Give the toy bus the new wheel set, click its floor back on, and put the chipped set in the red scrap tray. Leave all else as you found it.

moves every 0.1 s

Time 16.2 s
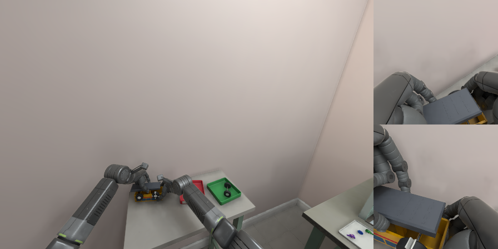C517 R466645388447584494487499599027t521517624i517574625m506545563r490543556l478542551e543609304 L452629386537593504512500401022t515476624i515424625m506455562r490457556l478459551e418609287

hold
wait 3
L502499501
hold
hold
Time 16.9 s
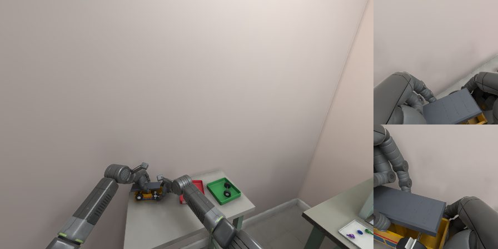C517 R466645388447584494487499599027t521517624i517574625m506545563r490543556l478542551e543609304 L452629386538593504512500401022t515476624i515424625m506455562r490457556l478459551e419608287

L502499500
hold
hold
R505508499t498538488i503462486 L497493499500499501500t503465487i506541486
R504505499t498526494i501474493e503497503 L491489497500497501500t502473492i505534491
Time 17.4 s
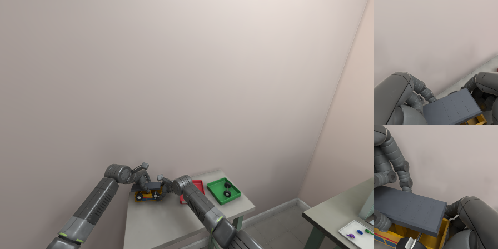C517 R466645388447584494487499599027t521517624i517574625m506545563r490543556l478542551e543609304 L452629386537593504512500401022t515477624i515424625m506455562r490457556l478459551e419608287

R502502499499501500500t499509499i500491499 L478488493500494500500t501478494i503529493e483499493
R502499499499501504500t501500500i500501500 L467494490500492500500t502480495i502525494e478502487
R501498498498500507500t501500500 L459496487500490500500t502482495i501521495
R501498498498500509500t500499500i500502500 L459496487500490500500t502483496i503518496
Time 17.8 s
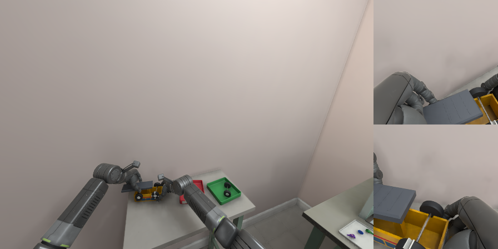C518 R465644387443582493488500599031t520514625i517576625m506545563r490543556l478542551e545609304 L440626382537593508522500402024t514479624i515425625m506455562r490457556l478459551e411608282

R502498499498500512500t500499500i500502500 L460496487500490500500t501484497i502517497
R504499499498500514500t500495499i500505500m500500502r500499501l500499501 L461496488500490500500t501485497i502516497
R509495500499500513500t497489499i499512500m500499506r500500503 L468497490500491500500t501486497i501515497
R515490500499500510500t496486500i498516500m500498507r500499504l500499504 L477497492500494500500
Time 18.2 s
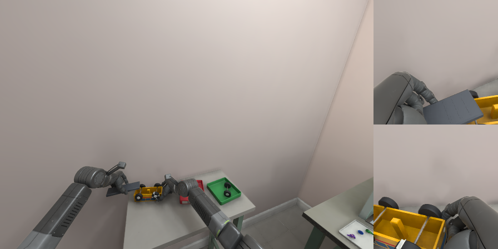C518 R466644387431572491488500599039t520509624i517582626m506544565r490542557l478541551e548613302 L425625378535593513535500406024t514480624i515425625m506455562r490457556l478459551e404610276

R518485501499500507500t496487500i498516500m500499507r500497504 L489498495i502514498
R519480502i499508500m500500505r500498506l501499506 L496499498500499501500t501487498
R514473501501500495500m500501504r500500504
R508465500502500488500r500500504l501499504
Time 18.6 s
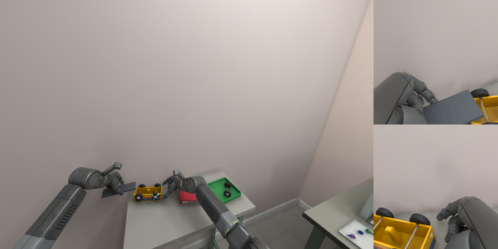C518 R472637388428569491488500599059t516496624i515597626m506543573r490540564l478539557e553613302 L422625377535593514537500407025t514480624i515426626m506455562r490457556l478459551e403610275

R494467498502500486500 L501498499i501513498
R483475496501500489500
R476487495501500494500r500500501
R479494497
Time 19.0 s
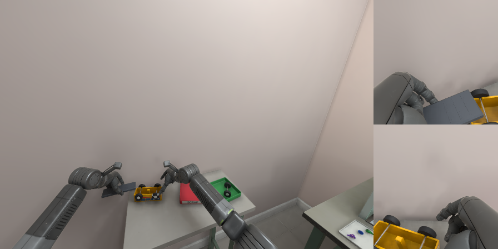C518 R468627387439579493488500599059t515496624i515597626m506544574r490540566l479539559e550606306 L422625377534593514537500407025t514480624i515425626m506455562r490457556l478459551e403610275

R487499498500500499500
hold
hold
hold
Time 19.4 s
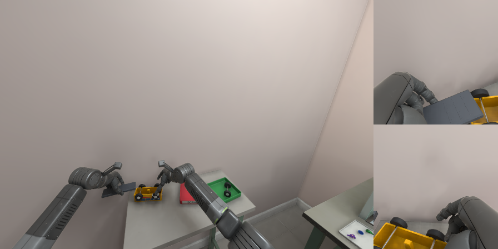C518 R464627387440579493488500599059t515496624i515597626m506544574r490540566l479539559e547605306 L422625377534593514537500407025t514480624i515425626m506455562r490457556l478459551e403610275

hold
hold
L500498498
hold
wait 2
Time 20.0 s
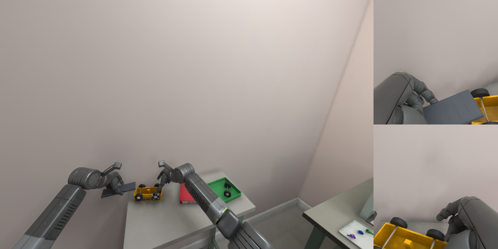C518 R464627387440579493488500599059t515496624i515597626m506544574r490540566l479539559e547605306 L422624377534593514537500407025t514480624i515425626m506455562r490457556l478459551e403610275

R499505497500502501500
R498510495500504501500
R498515495500504500500
R499513497t500504501i500498500
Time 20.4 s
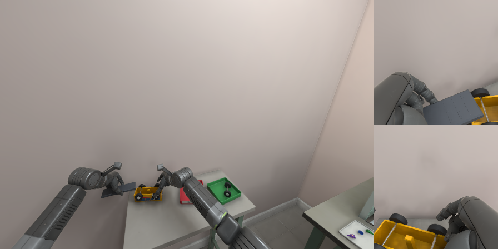C518 R463631386439579495492500600059t515496624i515597626m506544574r490540566l479539559e546608305 L422624377534593514537500407025t514480624i515425626m506455562r490457556l478459551e403610275

R500510499t500510501i500493500 Lt502487498
R501505499t500506500i500495500
Rt500505500r500500499
R501499499t500509500i500492501m500500497r500500497l500500498
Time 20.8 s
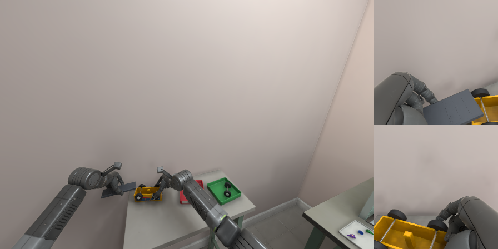C518 R463634386439579495492500600049t516504625i515591626m506544574r490540566l479539559e546609304 L422624377534593514537500407025t515480624i515425626m506455562r490457556l478459551e403610275

Rt500514500i501487501l501500497
Rm500500497r500500497
Rt500514500i500487500m500500497r500500497l501501497
Rm500500497
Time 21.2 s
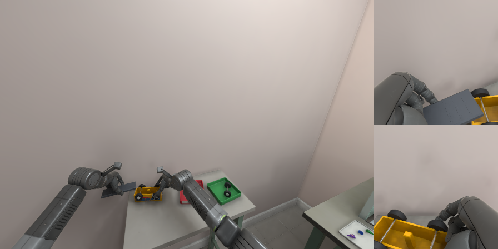C518 R463634386439579495492500600046t515506625i515590626m506544569r490540562l479540555e546609304 L422624377534593514537500407025t515480624i515425626m506455562r490457556l478459551e403610275

Rt501514500m500500497r500500497l500500498
R501494499i501487500m500500497r500501497l500500498
R501487499
R503476500m500500497r500501497l500501498e505491506
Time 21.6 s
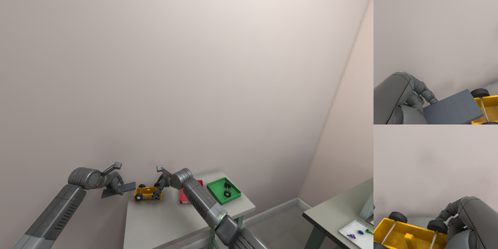C518 R463631386439579495492500600046t515506625i515590626m506544566r490541559l479540553e546608304 L422625377534593514537500407025t515480624i515425626m506455562r490457556l478459551e403610275

R507467500e507488508
R519469501500502500500e515492507
R537482504500504500500m500501498r500501499l500501499
R553498506500506499500
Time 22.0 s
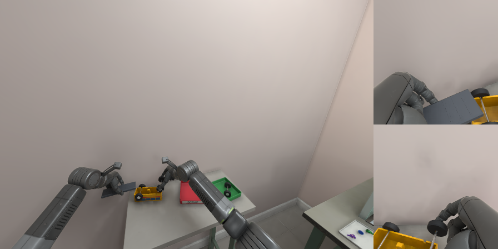C518 R473622387439580497496500600046t515506625i515590626m506545563r490542557l478541552e552606307 L422624377535593514537500407025t515480624i515425626m506455562r490457556l478459551e403610275

R560505508500507499500
R560506508500507499500r499501499
R560507508500507500500
R559508507500507500500
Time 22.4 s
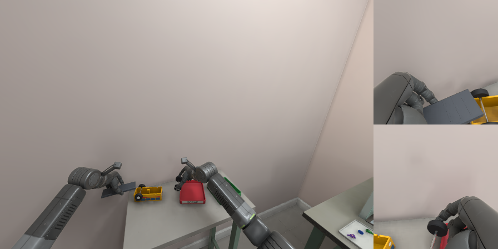C518 R495625391440580503505500600046t515506625i515590626m506545563r489543556l478541551e566610304 L422624377534593514537500407025t515480624i515425626m506455562r490457556l478459551e403610275

R559510507500507499500
R547515506500505499500e526503491 L501499499
R530525503500503499500
R513529501
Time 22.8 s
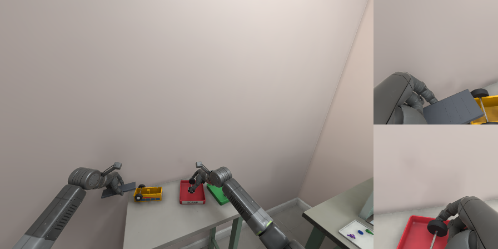C518 R511633393441581507512500599046t515506625i515590626m506545563r489543556l478541551e576613300 L422625377534593514537500407025t515480624i515425626m506455562r490457556l478459551e402610275

R503525499
R500514500t500507500i500493500
R500507499t500501500i500500501
Rt500499500i500501500
